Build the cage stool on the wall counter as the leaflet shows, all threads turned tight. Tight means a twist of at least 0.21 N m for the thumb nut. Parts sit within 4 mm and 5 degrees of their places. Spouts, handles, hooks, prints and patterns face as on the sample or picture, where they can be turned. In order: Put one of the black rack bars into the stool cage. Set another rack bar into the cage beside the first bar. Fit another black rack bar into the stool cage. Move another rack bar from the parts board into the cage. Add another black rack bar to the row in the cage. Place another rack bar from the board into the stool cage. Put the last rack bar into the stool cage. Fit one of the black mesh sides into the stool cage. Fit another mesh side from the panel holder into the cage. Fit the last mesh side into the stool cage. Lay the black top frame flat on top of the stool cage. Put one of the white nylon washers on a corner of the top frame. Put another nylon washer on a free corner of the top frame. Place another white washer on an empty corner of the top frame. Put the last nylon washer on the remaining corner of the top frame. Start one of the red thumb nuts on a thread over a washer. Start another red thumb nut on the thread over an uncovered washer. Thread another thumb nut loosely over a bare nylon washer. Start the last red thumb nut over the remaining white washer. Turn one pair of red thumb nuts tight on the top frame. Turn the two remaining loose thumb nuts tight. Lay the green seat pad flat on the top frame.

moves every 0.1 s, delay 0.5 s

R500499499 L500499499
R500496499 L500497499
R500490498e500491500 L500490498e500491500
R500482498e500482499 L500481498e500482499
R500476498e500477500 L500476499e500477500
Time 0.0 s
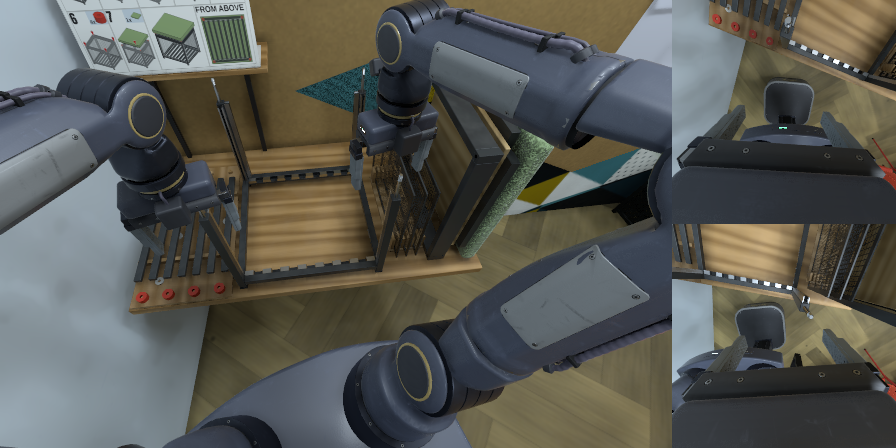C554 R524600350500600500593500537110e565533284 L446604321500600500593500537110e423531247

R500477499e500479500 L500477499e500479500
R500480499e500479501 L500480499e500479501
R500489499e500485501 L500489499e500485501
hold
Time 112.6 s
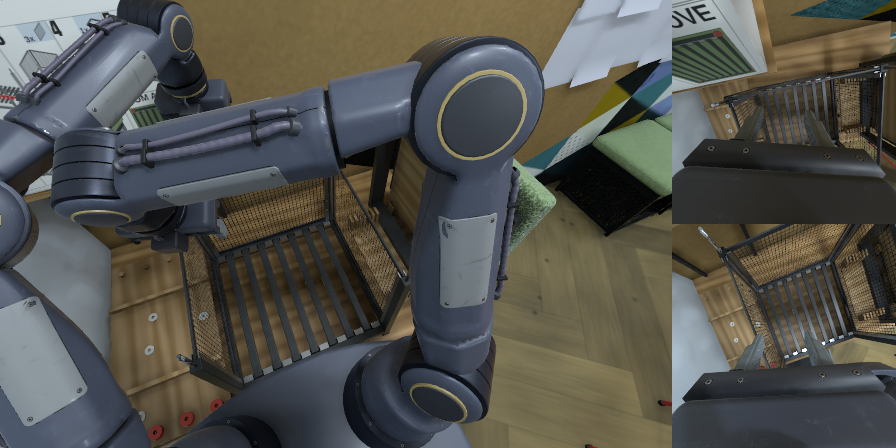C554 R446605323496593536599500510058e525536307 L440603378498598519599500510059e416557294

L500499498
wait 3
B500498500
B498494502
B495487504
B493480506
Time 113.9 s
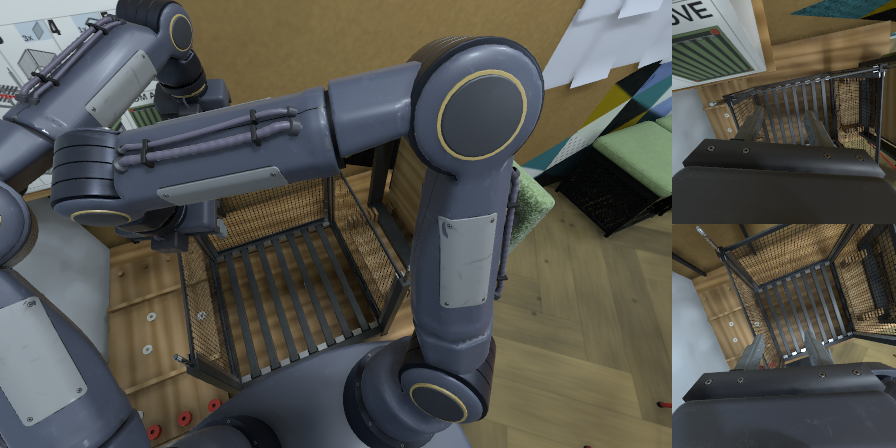C554 R446605323496593536599500510058e526536307 L440603378498598519599500510059e416557293

B482444515
B481440516
B480437517
B479434519
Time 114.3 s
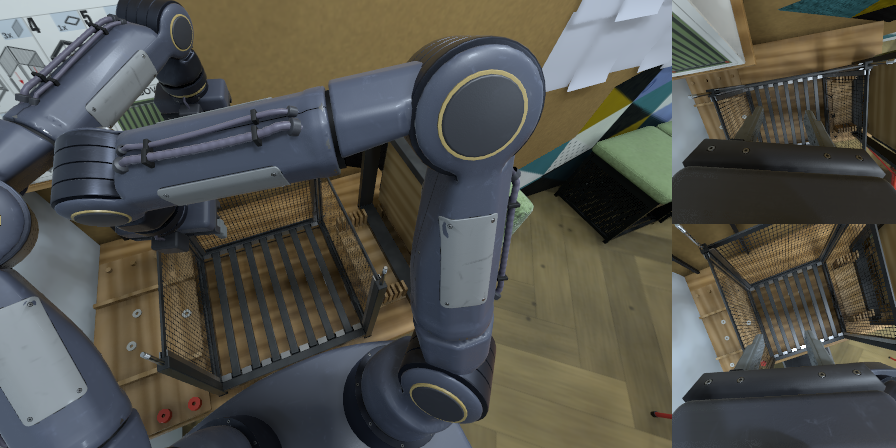C554 R446605323496593536599500510058e526536307 L440603378498598519599500510059e416557293

B479433519
B479432519
B478430519
B478430519
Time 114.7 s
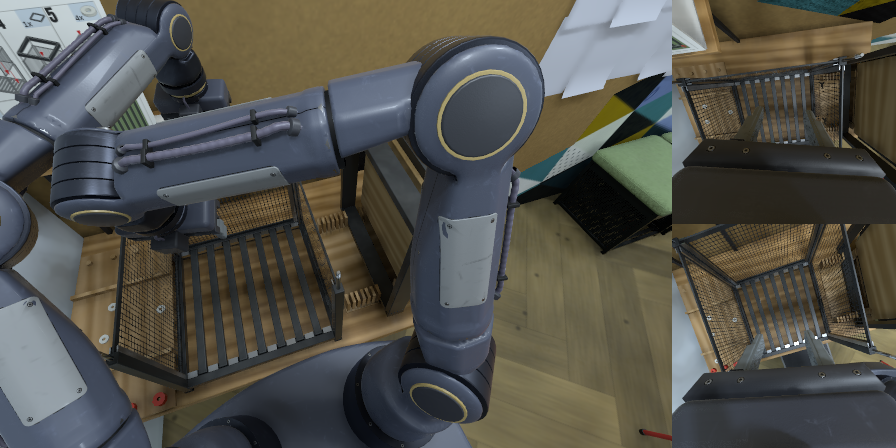C554 R446605323496593536599500510058e525536307 L440603378498598519599500510059e416557294

B478430519
B478433519
B479434518
B480438517
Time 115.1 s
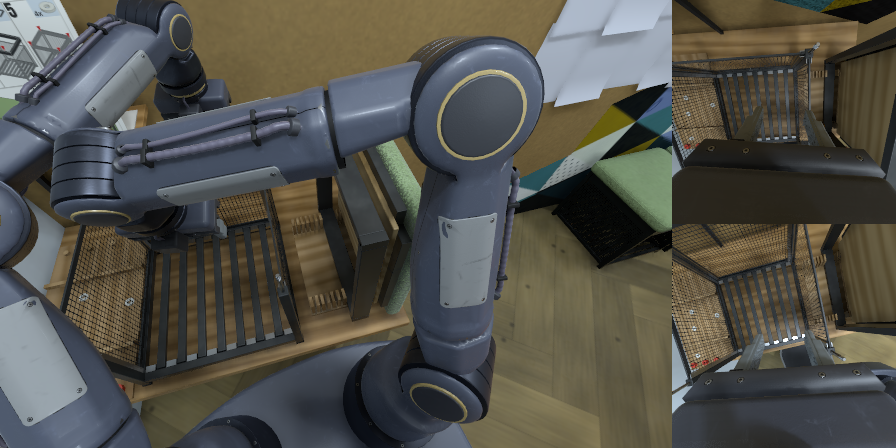C554 R446605323496593536599500510058e525536307 L440603378498598519599500510059e416557294

B482442516
B483447515
B484450514
B486456512
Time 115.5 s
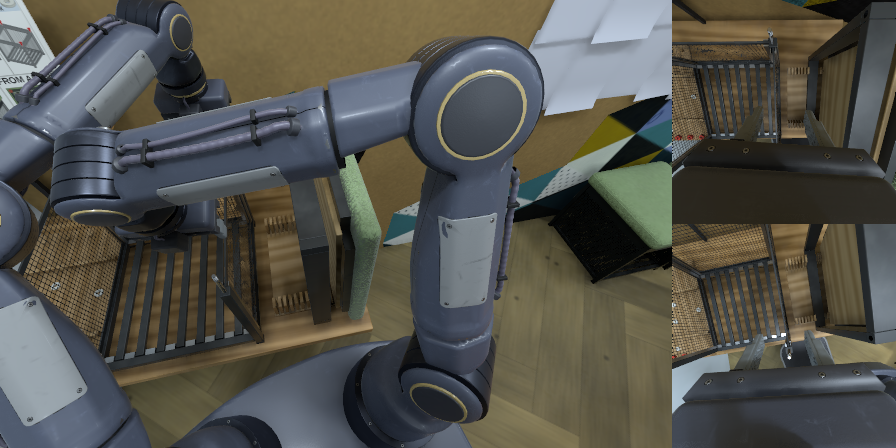C554 R446605323496593536599500510058e525536307 L440603378498598519599500510059e416557293

B488462510
B489468509
B492476507
B494482505
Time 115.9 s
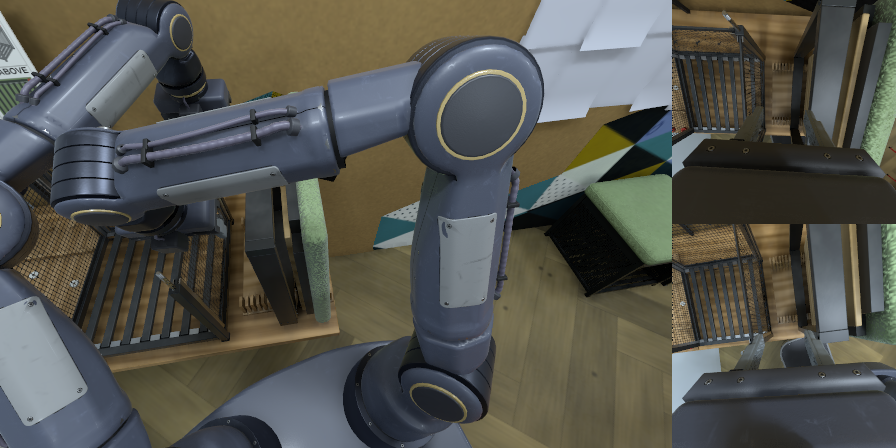C554 R446605323496593536599500510058e525536307 L440603378498598519599500510059e415557294

B496488503
hold
hold
hold
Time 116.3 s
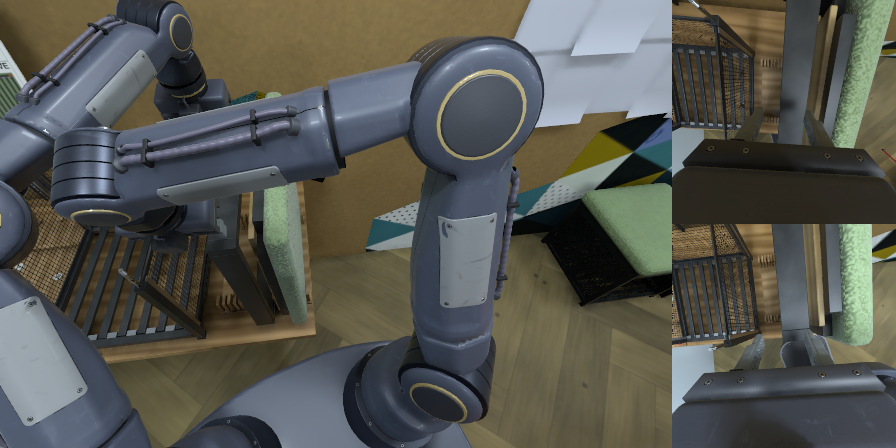C554 R446605323496593536599501510058e524536307 L440603378498598519599500510059e415557293

hold
hold
hold
hold
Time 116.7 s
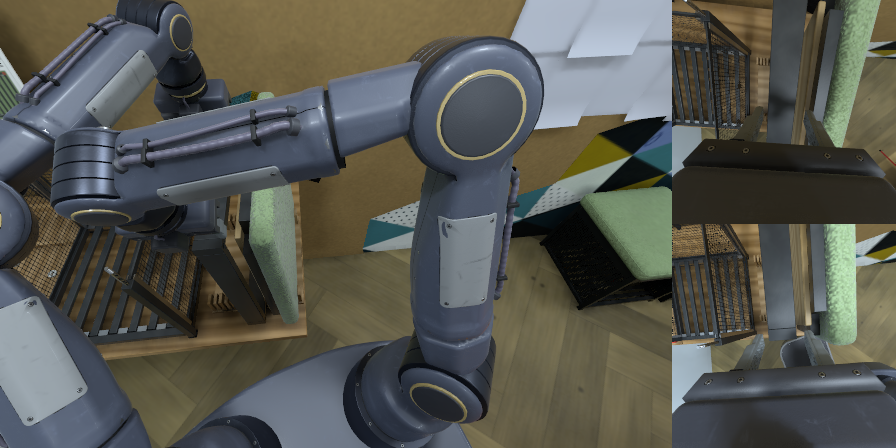C554 R446605323496593536599501510058e524536307 L440603378498598519599500510059e415557293

hold
R499508503 L500505500
R499517506 L500511501
R499525506 L499517502
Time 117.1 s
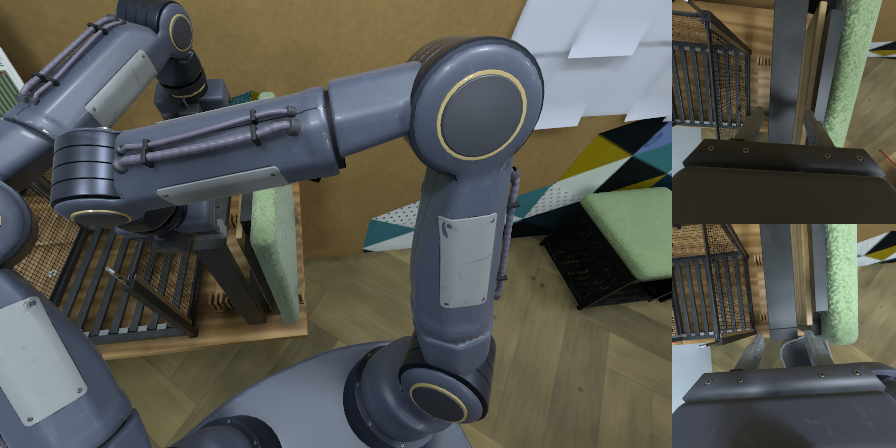C554 R446605323496593536599500510058e525536307 L440603378498598519599500510059e416557293

R499527502 L499519503
R500528499 L500519501
R501528499 L501519500
R501529499 L501519499
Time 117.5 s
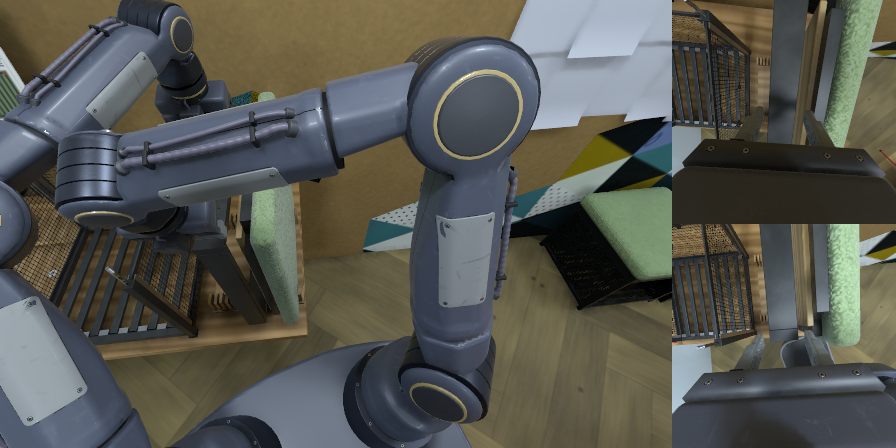C554 R446607324496593536599500510058e525536308 L440604378498598519599500510059e415557294

R501528499 L501518499
R501525499 L501515499
R500519499500500500500 L500510499
R500510499 L501505499
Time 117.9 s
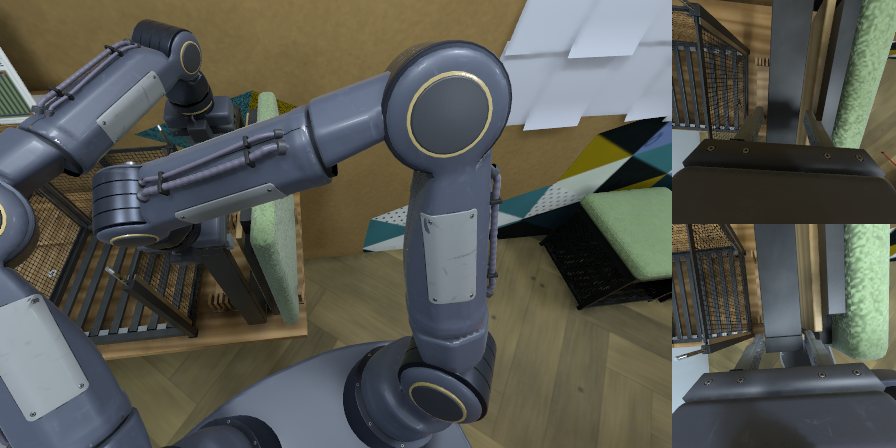C554 R445619325496593536599500510058e522537310 L440612379498598519599500510059e414559294

hold
R501499499
hold
R501499499500500500477 L500499499500500500477
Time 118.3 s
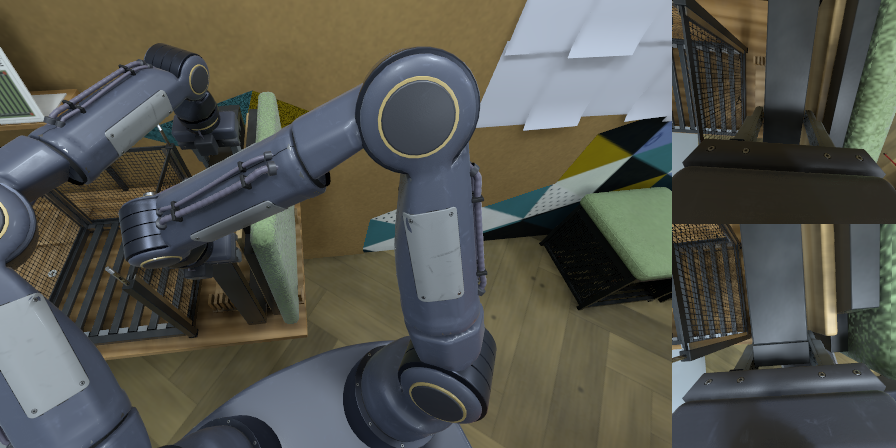C554 R445630325496593536599500510058e517539312 L440620379498598519599500510059e413560295

hold
hold
hold
hold
hold
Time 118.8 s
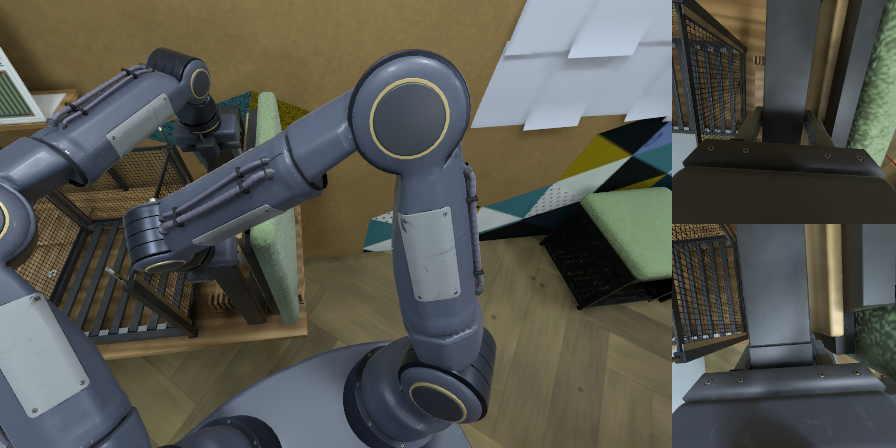C554 R445632325496593536599500510058e516540312 L440621379498598519599500510059e412561295

hold
hold
hold
hold
hold
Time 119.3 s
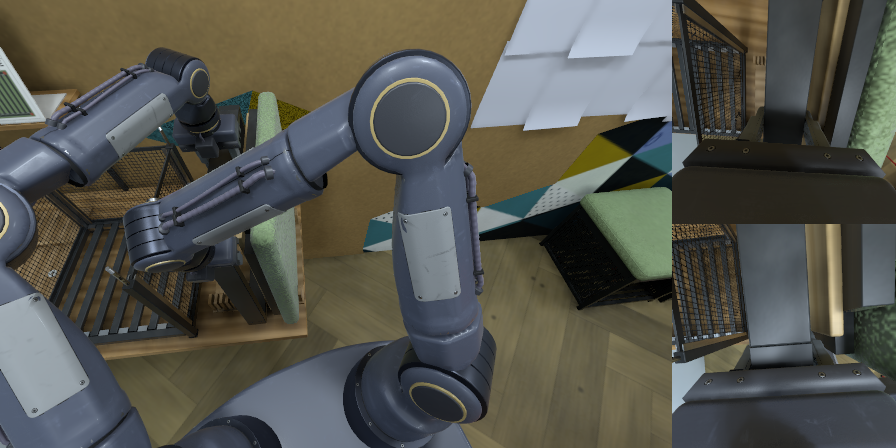C554 R445632325496593536599500510058e516540312 L440621379498598519599500510050e412561295

hold
R501493499 L501493499
R501486499 L501486499
R501477499e508497500 L501476499
R501472499 L501469498
R500468499 L500461498503500501500e504494496
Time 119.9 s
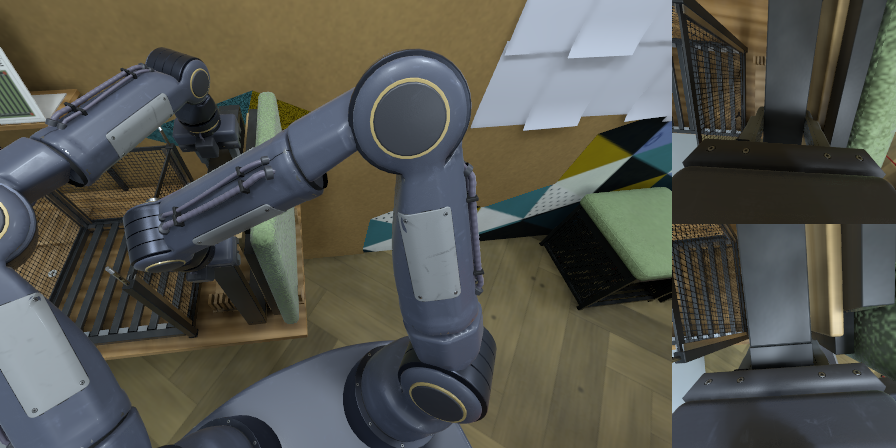C554 R445632325496593536599500510050e516540312 L440621379498598519599500510050e412561295

R498467499503500500500 L498458497504500501500e503493494
R494469498507499501500 L493454494507499500500e499486485
R489470495509499501500 L487450490510499501500
R484472494512498501500 L483448486512499501500
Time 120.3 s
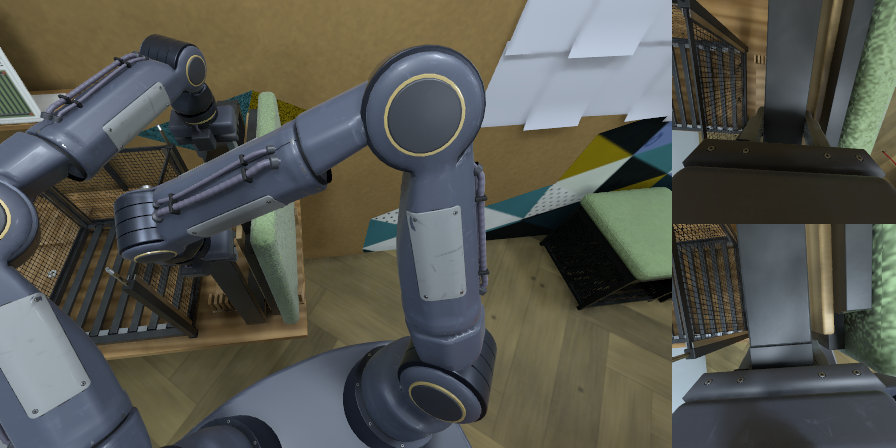C554 R445626325496594534599500510050e518539312 L440615379498598517599500510050e414560295

R484473495513498501500 L481448485513498501500
R483473496514497501500 L480447484514497501500
R483473496514497501500 L480448483514497501500
R483474497514497501500 L479449482514497501500
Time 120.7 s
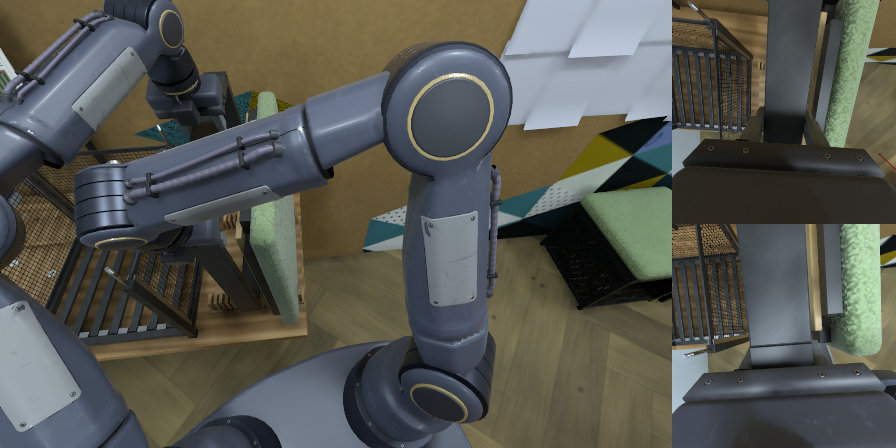C555 R443612324496591541599499511050e521537308 L437598377498597524599499511050e414556291

R483475499514497500500 L478449482514497500500
R484475500515496500500 L478449481515496500500e493489463
R485475500515496499500 L478450479515496499500
R485475500516495499500 L476451477515495499500
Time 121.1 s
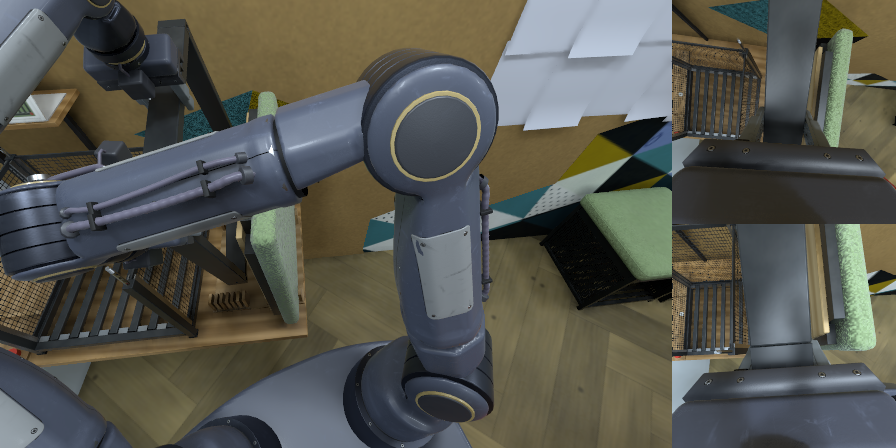C554 R436601323494582557599498513050e516536303 L429577372496590543599498513050e411546277

R486474501516494498500 L475452476515494498500
R488476502516493497500 L475455474515493497500
R491478502515493495500 L475460474515493495500
R494482502515492493500 L475468473514492493500
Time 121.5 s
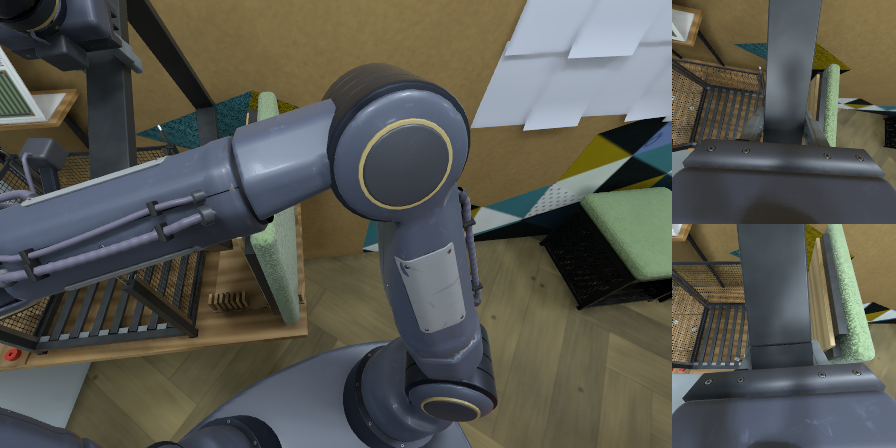C554 R429591322491568573598494517050e510536297 L419557365494579561598494517050e408540260

R498487501513491491500 L476478472512491491500
R504492500511491489500 L479489474510491489500
R508497501510491487500 L482498475508491487500
R510502501508492486500e507498504 L483507477507492486500
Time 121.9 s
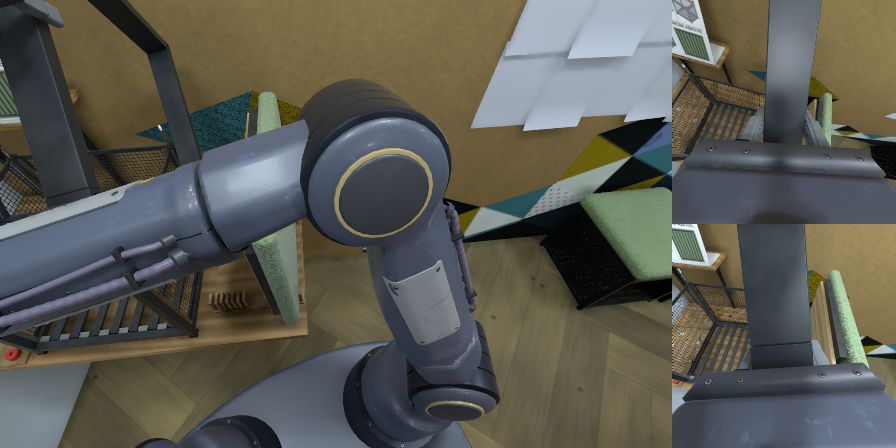C554 R423580323487550585596485524050e506536292 L408539356491564577596485524050e409536243

R511505500508493485500 L485514477507492485500
R512507500507494484500 L486519478506493484500
R511508500507494484500 L486522479506494484500
R510509500508495484500 L486526480506494484500
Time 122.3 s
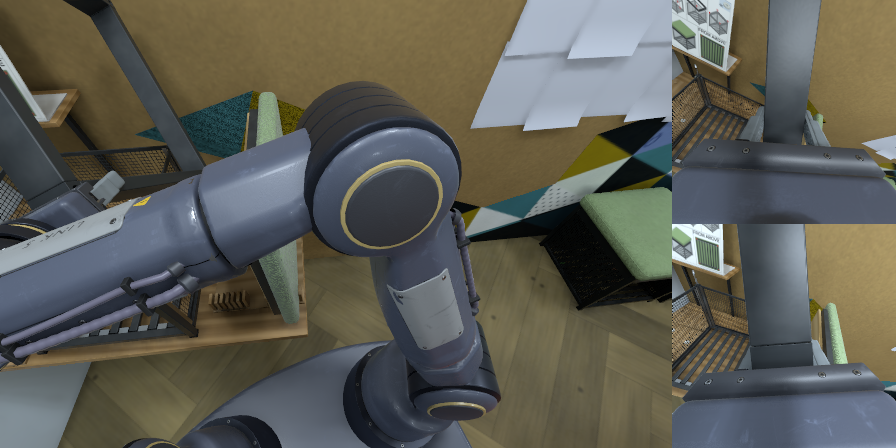C554 R422576322481537591588466532050e506536290 L397532346489551585588466532050e418533227

R508510500508496484500 L486529480506495484500
R505510499508496483500 L485531480507495483500
R502509499509496484500 L483531479507496484500
R496509498510496484500 L480531478508496484500
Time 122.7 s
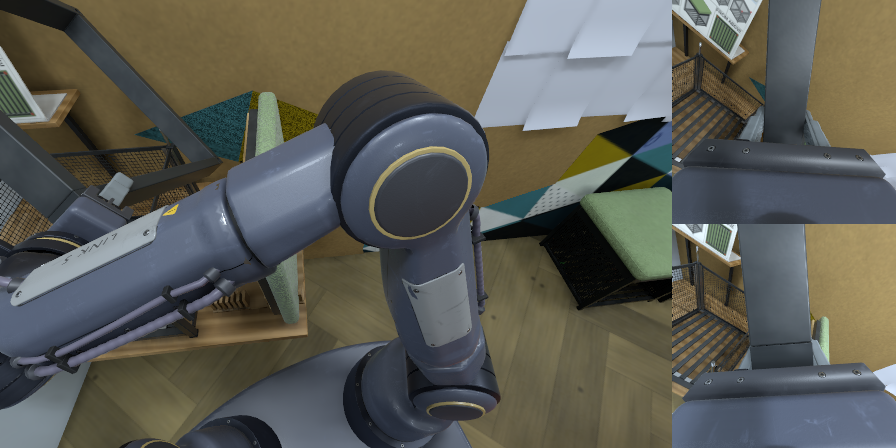C554 R426578322477534591574445539050e510534291 L389539337489545589574444538050e429531218

R490508497512496485500 L476531477509495485500
R483506497513496485500 L470529475510494485500
R477503497513495486500 L467528475510494486500
R472503499513494487500 L464527476510493487500
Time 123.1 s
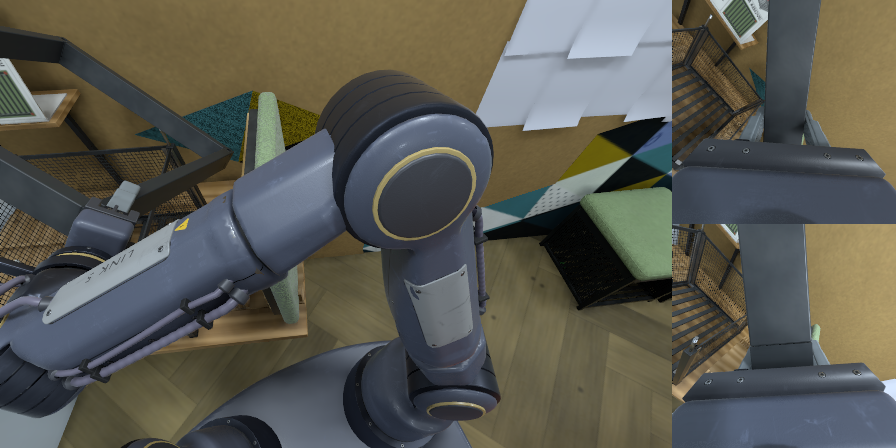C554 R428582321477531592555426539050e510534290 L382553330492539592555425537050e434532214

R469503501514493488500 L463528478510492488500
R469506506514492488500 L465531482511491488500
R471509510515492489500 L469534487511491488500
R476516515515493491500 L476539495512492490500
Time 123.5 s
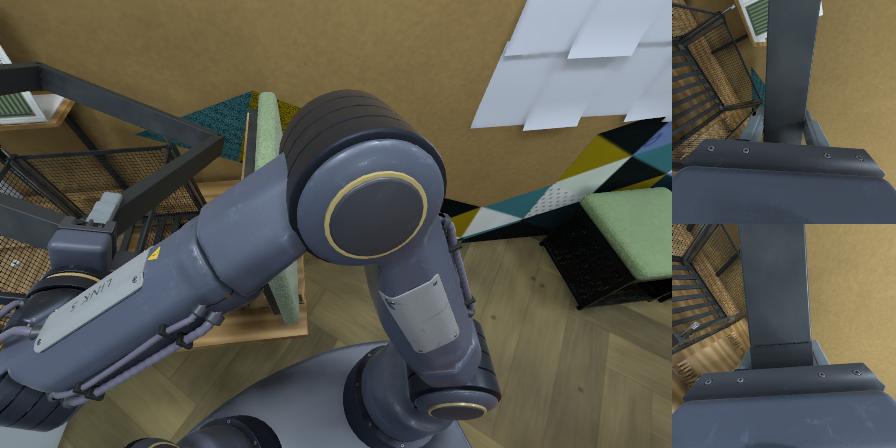C554 R421586319474525593533411533050e504536289 L369566320491529595534411530051e433532213

R480522518517494493500 L482543501513492492500
R487526520516495496500e475521504 L489542506512493494500
R493525518514496498500 L495537508510495497500
R499520514512498500500 L500527507508496499500e468517523
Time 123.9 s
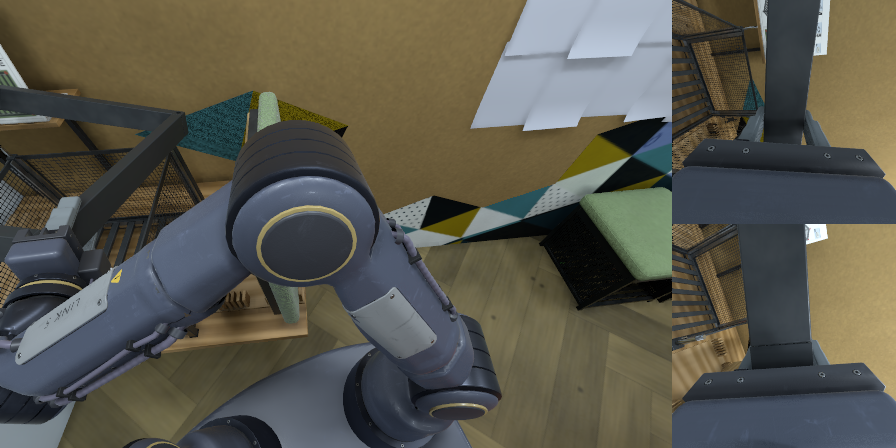C554 R408589321466517592511403522050e495541287 L354580312484516597513403519051e425532221

R501513509510499501500 L501517505506497500500e477514515
R502505504 L501507501
hold
hold
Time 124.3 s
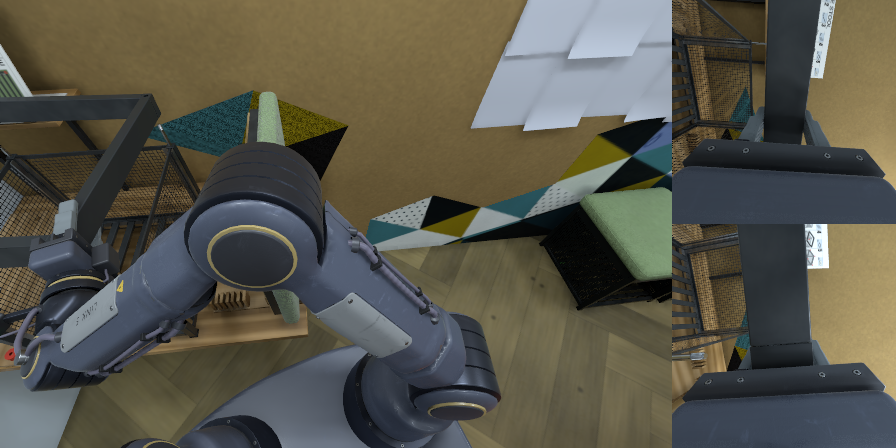C554 R400599328457505590500400505050e487547289 L346598313474502597501400502051e410536234

L502496500502500501500
hold
R502498500 L501498499
R502503500506500503500 L502502498
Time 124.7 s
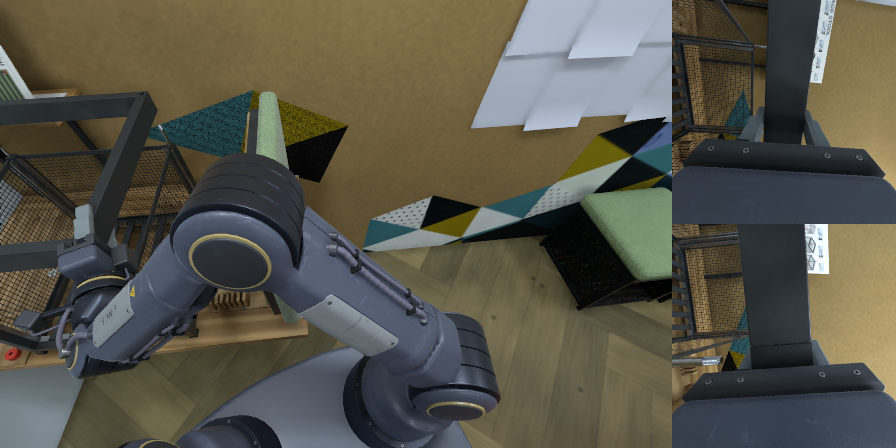C554 R399605332454500589499400500050e483552291 L346606315471497596500400496051e401541241

R503508500 L503507498502499502500
R503511501 L502511499
R502511501 L502511500
R502505500 L502505499
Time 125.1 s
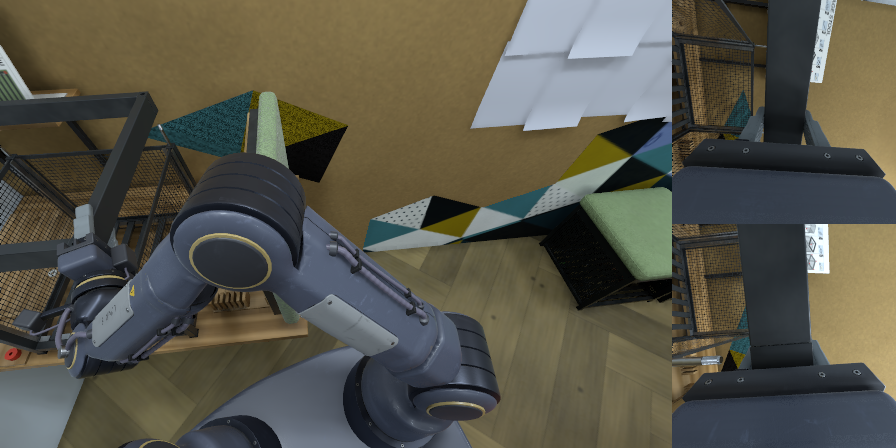C554 R399605332454500589499400500050e483552291 L346606315471497596500400496051e401541241

hold
hold
hold
hold
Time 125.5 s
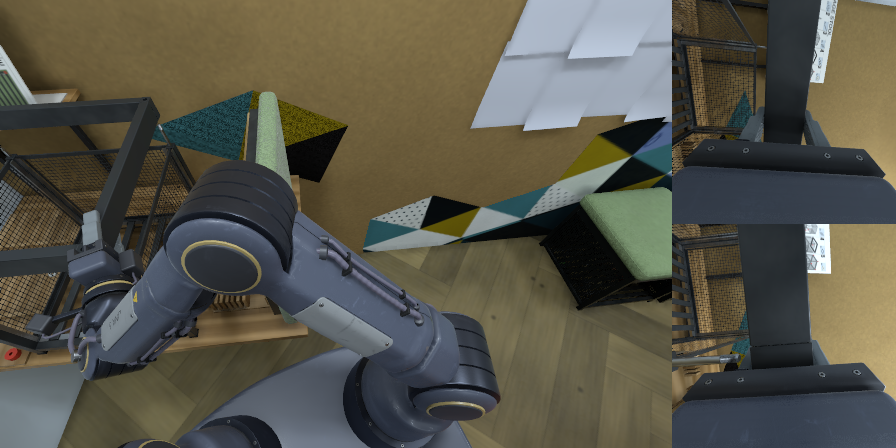C554 R399610332454499589500400499050e480554291 L346610315471496596501400496051e398543243

hold
R502497500
L502496500
hold
L502496500502500501500
R502497500507501502500
hold
R501497499508501502500 L502497499
R501497499508501502500 L502497498
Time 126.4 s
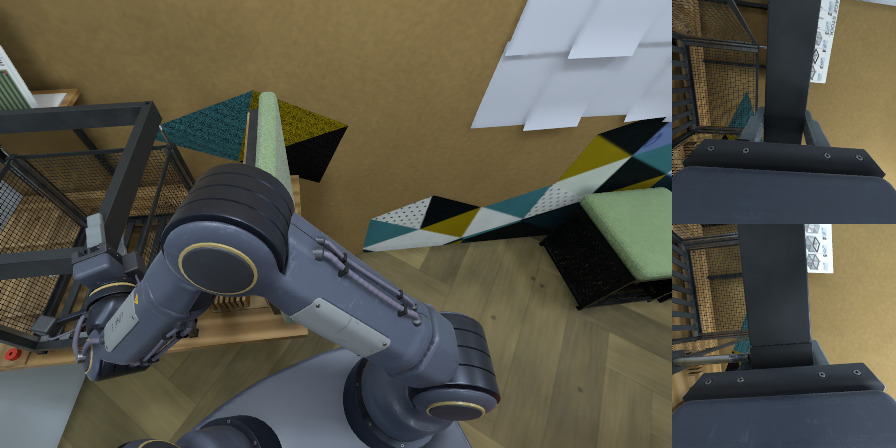C554 R399611332454500589500400500050e479555291 L346611315471496596501400496051e397544244

hold
R502496499 L503498498
hold
L502497499
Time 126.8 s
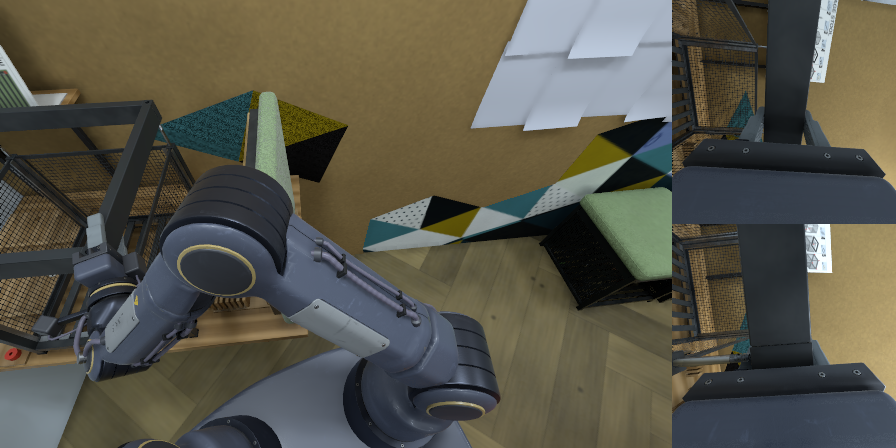C554 R399611332454499589501400499050e479555291 L346611315471495596502400495051e396544244

hold
R501498500 L502498499
R502501500 L502501499500499500500
R502502501506501501500 L502503499499499499500
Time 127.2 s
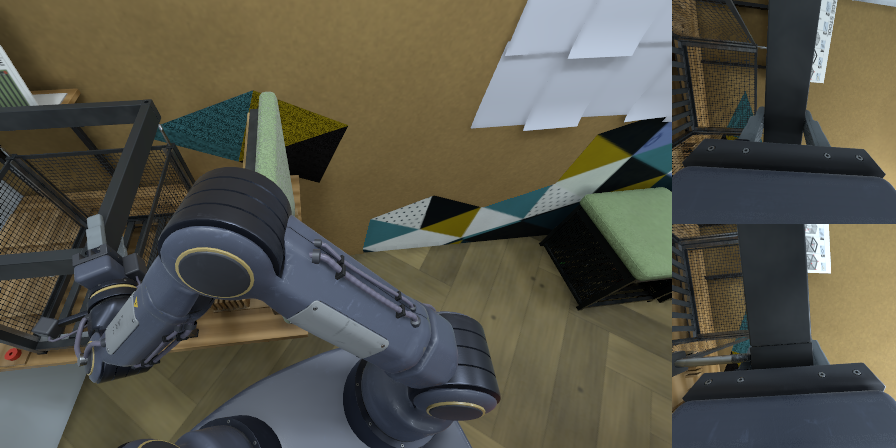C554 R399612332454498589501400498050e479555290 L346611315471494595502400495051e396544244

R502502501 L502504499
R502502501506501501500 L502503499
R501503500 L502503499
R501503500 L502503499
R502503500 L502503499
